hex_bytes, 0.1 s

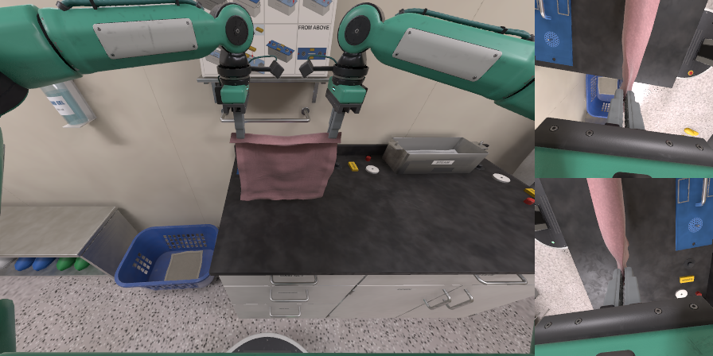R 171 221 431, -1 100 1, 1 -1 100, 4. L -70 221 430, -1 100 1, 0 1 -100, 4. Base. Head 0 41. Camera 537, 0 66 75, 100 0 0

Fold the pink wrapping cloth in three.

7FE7F57FF800800800FFF800800800800800800FCF800800800800800
